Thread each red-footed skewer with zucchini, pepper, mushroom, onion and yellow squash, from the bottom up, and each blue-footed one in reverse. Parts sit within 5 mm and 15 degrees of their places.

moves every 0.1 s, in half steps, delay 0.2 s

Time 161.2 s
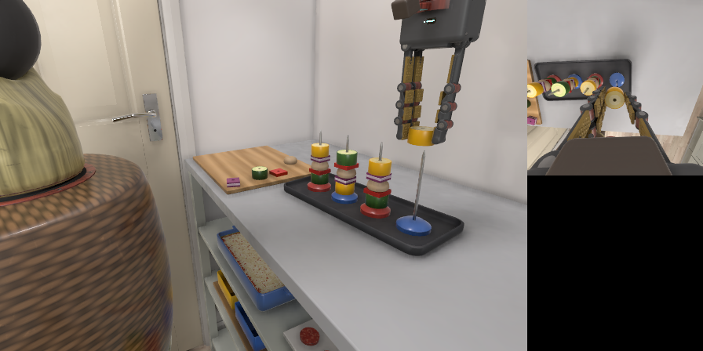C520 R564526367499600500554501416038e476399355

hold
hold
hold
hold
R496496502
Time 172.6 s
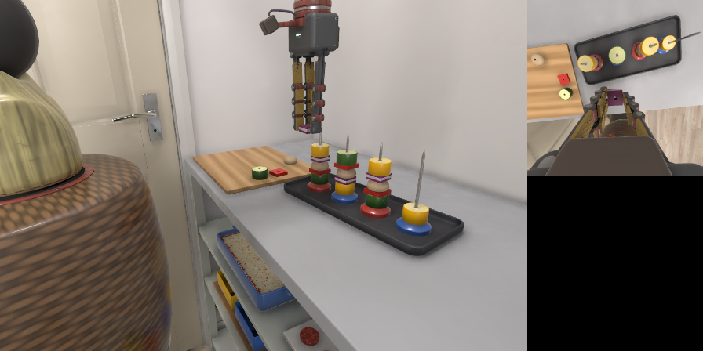C520 R526524391499600501539501408030e452388361

R595498435498486499500
R596498436500484497500
R596502436500486497500
R591506437497488498500
R575508447497492498500
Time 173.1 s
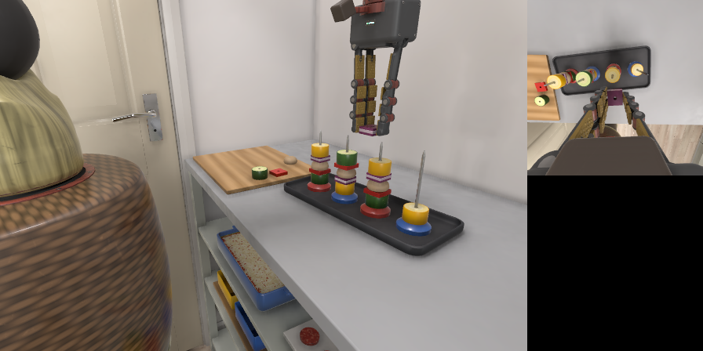C520 R551524375499600501550502414030e468394357

R555508462
R528504481500498497500
R508500493
hold
hold
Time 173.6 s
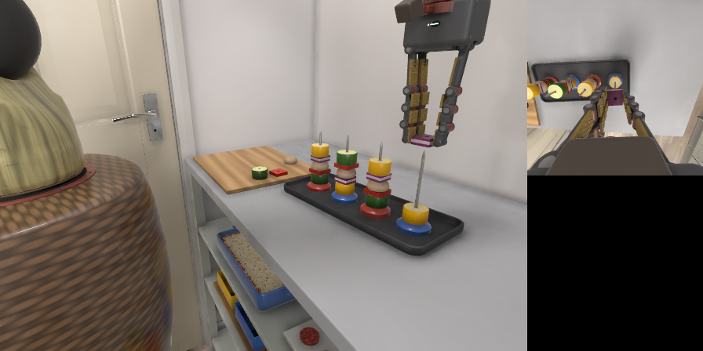C520 R564526367500600500554500416030e476398355

hold
hold
hold
R496496502
hold
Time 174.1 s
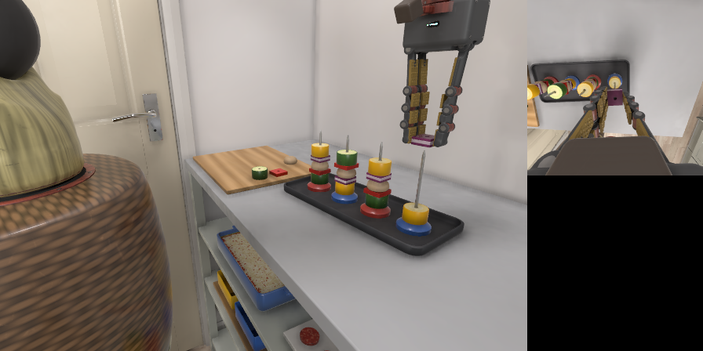C520 R563526367500600500554500416030e477399355

hold
hold
R497506500
R498516499
R497522500
R498526499
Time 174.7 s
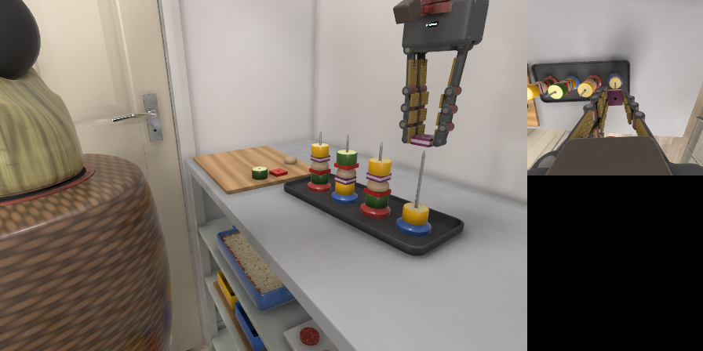C520 R563527367500600500554500416030e477399355

R496542499
R496562499
R497582500
R499590502500500500512
R497578500
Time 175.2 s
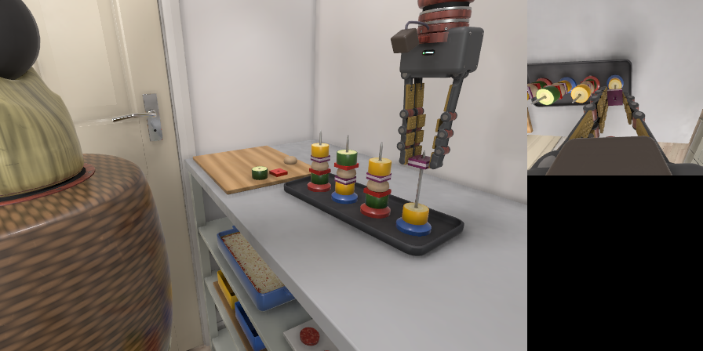C520 R563539367500600500554500416030e484405356

R497552500
R496524499
R496506499
hold
hold
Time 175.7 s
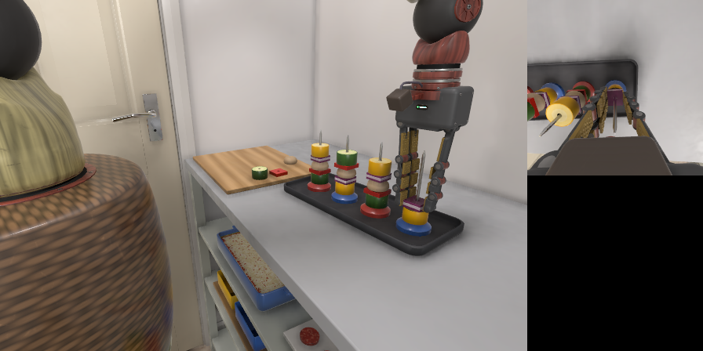C520 R564555367499600500554501416036e489411357

hold
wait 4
R496494499
hold
hold
hold
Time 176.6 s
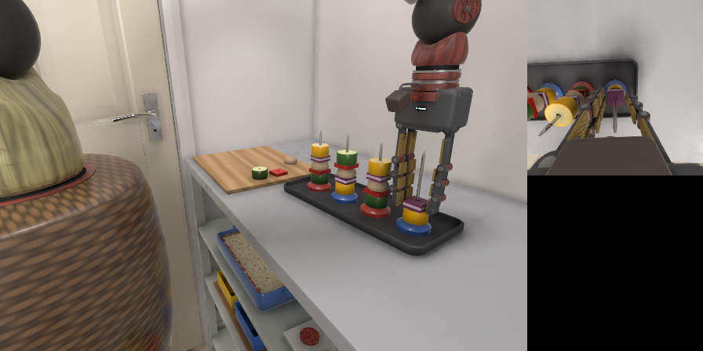C520 R563554367500600500554500416042e489411356

R497468500
R497438500
R497402500
R493390502
R490384515
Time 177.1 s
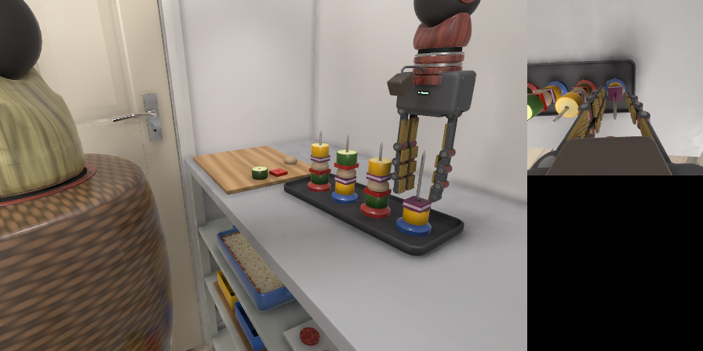C520 R563544367500600500554500416042e484406356

R483394535500500500508
R468424566
R455454592
R447482606
R447492609
